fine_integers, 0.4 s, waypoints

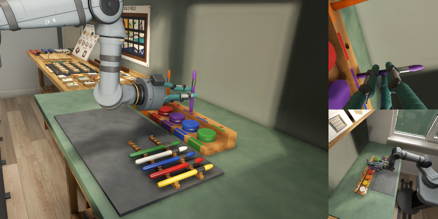R 740 -93 914, 99 -2 -11, 10 50 86, 19. Base. Camera 183 -732 1158, 54 77 -34, 83 -56 5
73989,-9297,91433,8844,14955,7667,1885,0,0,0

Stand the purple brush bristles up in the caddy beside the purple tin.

73933,-9350,88802,8857,14964,7664,0,4,3,0
